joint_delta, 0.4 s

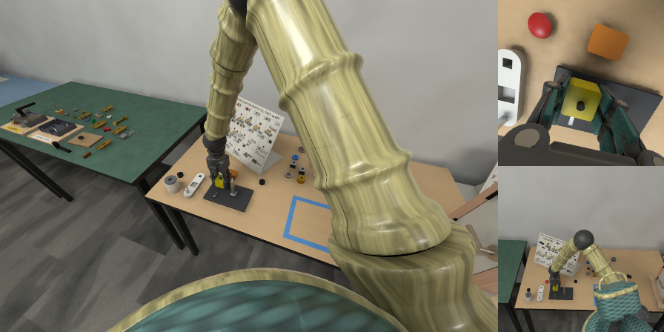R joints 131 -8 13 107 -12 -24 62, 695 -52 53, 1 0 -100, -60 -80 -1, 43. Torso joints 648. Base. Head -16 45. Camera 128 -22 699, 68 -19 -71, -27 -96 0

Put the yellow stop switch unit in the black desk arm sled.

R491497497497501507501491 B500500500 E501500
